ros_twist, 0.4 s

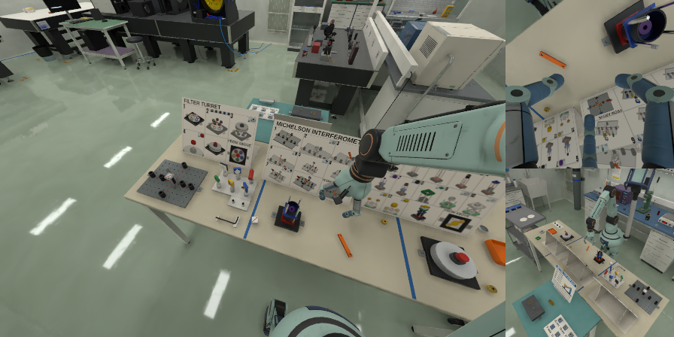R 391 51 188, 0 1 -100, 85 52 0, 79, tips 0 -48 146, 41 24 147, -41 23 146. Base. Camera 41 235 699, 59 20 -78, 33 -95 0

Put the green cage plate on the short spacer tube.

twist: {linear: {x: 0.046, y: -0.266, z: 0.002}, angular: {x: 0.00, y: 0.00, z: -1.02}}
gripper: {position: 0.080}
thumb: {thumb_x: 0.000, thumb_y: 0.000, thumb_z: 0.000}
index: {index_x: 0.000, index_y: 0.000, index_z: 0.000}
middle: {middle_x: 0.000, middle_y: 0.000, middle_z: 0.000}
cmd_vel: {linear: {x: 0.000, y: 0.000}, angular: {z: 0.000}}
